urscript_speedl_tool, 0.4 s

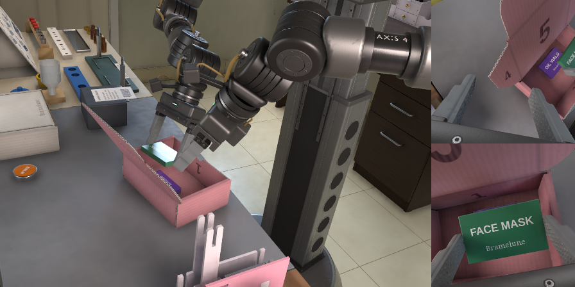R -58 574 877, -29 89 -36, -67 7 73, 95. L 0 431 654, -48 86 18, 34 -1 94, 66. Base. Camera 668, 5 53 85, 99 -10 0

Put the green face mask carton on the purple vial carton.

speedl(in_tool([-0.029, -0.016, 0.122, -0.18, -0.28, 0.02]), a=5) # right
rq_move(40) # right
speedl(in_tool([0.000, 0.000, 0.000, 0.00, 0.00, 0.00]), a=5) # left
rq_move(103) # left
set_base([0.000, 0.000, 0.000])
